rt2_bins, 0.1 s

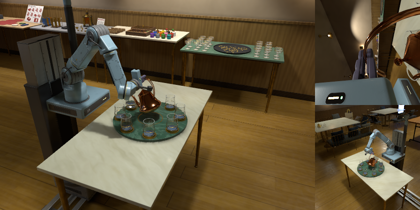R 535 64 271, 13 99 6, 13 4 -99, 5. Base. Camera 1141 -1176 827, -34 81 -47, 92 39 0

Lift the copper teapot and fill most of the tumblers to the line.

0 130 114 127 127 130 134 255 128 128 128
